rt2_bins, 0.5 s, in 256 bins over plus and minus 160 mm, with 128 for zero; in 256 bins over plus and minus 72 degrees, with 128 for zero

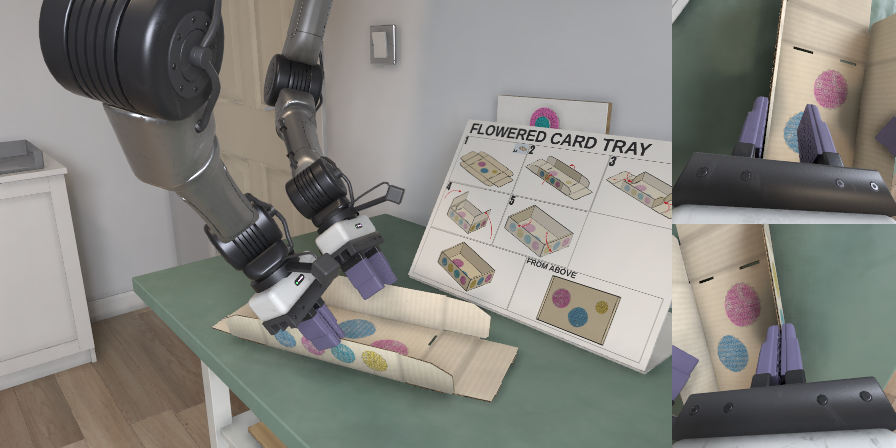R 16 -232 48, 56 -1 -83, -42 -86 -28, 1. L 81 -92 61, 53 -38 -75, -44 -89 14, 34. Base. Camera 85 -909 417, -7 95 -30, 100 7 -3

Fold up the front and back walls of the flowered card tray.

0 127 127 127 129 128 128 255 123 119 129 127 129 128 175 128 128 128
